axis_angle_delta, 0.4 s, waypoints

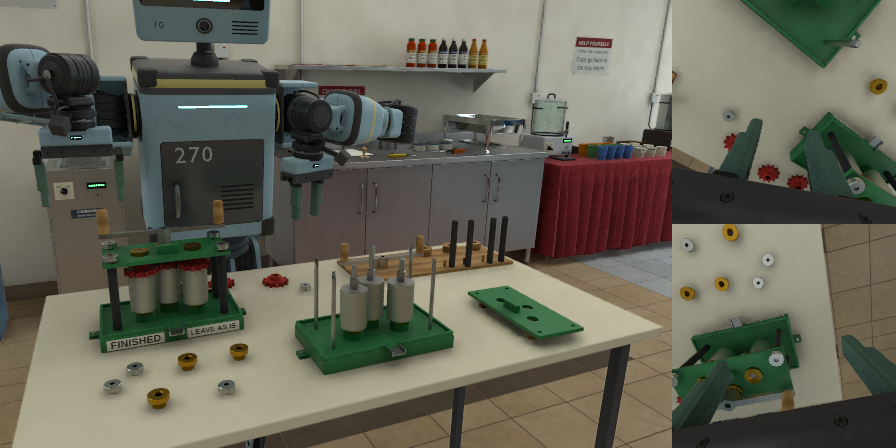R 442 -303 327, 0 1 -100, -1 -100 -1, 110. L 418 126 254, -6 -3 -100, 39 -92 0, 44. Base. Camera 1473 -272 540, -88 39 -27, 40 91 1

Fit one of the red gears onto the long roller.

right position: 0.0 0.0 0.0
left position: -12.9 -7.8 1.0; rotation: -0.22 0.51 0.83 8.3
base: 0.0 0.0 0.0
